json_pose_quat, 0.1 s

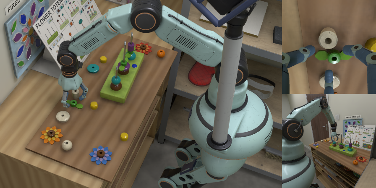R 524 239 44, -1 0 -100, -93 37 1, 58, tips 0 -37 147, 32 19 147, -32 18 146. Base. Camera -184 1170 1378, 26 -62 -74, -88 -47 8
{"arm": {"position": [0.524, 0.239, 0.044], "rotation": [0.004, 0.560, -0.828, -0.001], "gripper": 0.058, "thumb": [0.000, -0.037, 0.147], "index": [0.032, 0.019, 0.147], "middle": [-0.032, 0.018, 0.146]}, "base": [0.000, 0.000, 0.000]}

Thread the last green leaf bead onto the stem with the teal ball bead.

{"arm": {"position": [0.524, 0.239, 0.033], "rotation": [0.003, 0.560, -0.829, -0.001], "index": [0.032, 0.018, 0.147]}}
